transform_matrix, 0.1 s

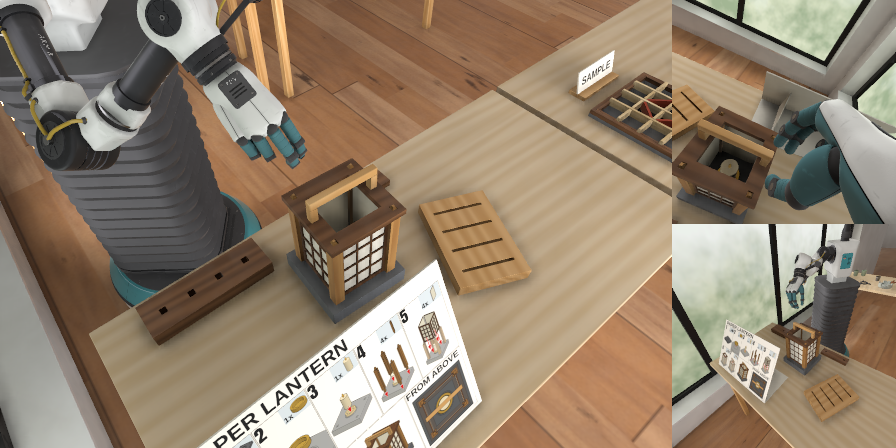R 505 -508 352, 25 14 -96, 57 -82 3, 31, tips 15 24 124, 24 70 125, 6 70 125, -10 41 66, -22 39 59. Base. Camera 588 -1030 833, -2 61 -79, 100 -1 -3
matrix: 0.784 0.568 0.249 0.505 0.553 -0.822 0.135 -0.508 0.281 0.031 -0.959 0.352; gripper: 0.031; thumb: 0.015 0.024 0.124; index: 0.024 0.070 0.125; middle: 0.006 0.070 0.125; ring: -0.010 0.041 0.066; little: -0.022 0.039 0.059
base: 0.000 0.000 0.000

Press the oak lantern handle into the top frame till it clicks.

done
